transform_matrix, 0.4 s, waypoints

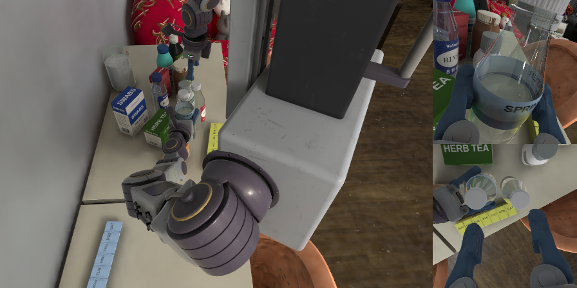R 373 -249 1022, 17 -6 -98, 30 -95 11, 50. L 389 -211 869, 41 -91 -7, -91 -41 0, 62. Base. Camera -40 362 1536, 31 -57 -76, -88 -48 0
right matrix: 0.938 0.303 0.169 0.373 0.316 -0.947 -0.056 -0.249 0.143 0.106 -0.984 1.022; gripper: 0.050
left matrix: 0.031 -0.914 0.406 0.389 -0.062 -0.407 -0.911 -0.211 0.998 0.003 -0.069 0.869; gripper: 0.062
base: 0.000 0.000 0.000

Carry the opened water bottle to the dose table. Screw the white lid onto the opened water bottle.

right matrix: 0.871 0.254 0.420 0.350 0.338 -0.931 -0.139 -0.315 0.356 0.263 -0.897 1.034
left matrix: 0.032 -0.913 0.406 0.384 -0.062 -0.407 -0.911 -0.193 0.998 0.004 -0.070 0.950; gripper: 0.053
